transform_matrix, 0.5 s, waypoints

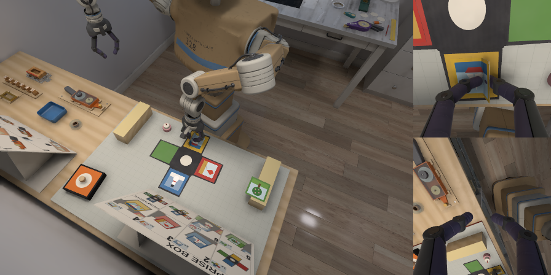R 367 -299 218, 0 0 -100, -98 22 0, 29, tips 0 -23 146, 0 22 147. L 373 182 28, 1 -2 -100, 27 -96 2, 3, tips 0 12 145, 0 -7 144. Base. Camera 738 540 831, -43 -33 -84, -64 77 2
right matrix: -0.216 -0.976 -0.003 0.367 -0.976 0.216 0.003 -0.299 -0.002 0.004 -1.000 0.218; gripper: 0.029; thumb: 0.000 -0.023 0.146; index: 0.000 0.022 0.147
left matrix: 0.963 0.269 0.011 0.373 0.269 -0.963 -0.016 0.182 0.006 0.019 -1.000 0.028; gripper: 0.003; thumb: 0.000 0.012 0.145; index: 0.000 -0.007 0.144
base: 0.000 0.000 0.000

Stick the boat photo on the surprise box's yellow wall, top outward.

right matrix: -0.216 -0.976 0.001 0.368 -0.976 0.216 0.005 -0.300 -0.005 0.000 -1.000 0.218; index: 0.000 0.023 0.147
left matrix: 0.963 0.270 0.018 0.376 0.271 -0.960 -0.068 0.176 -0.002 0.071 -0.998 0.026; gripper: 0.045; thumb: 0.000 0.030 0.146; index: 0.000 -0.034 0.147
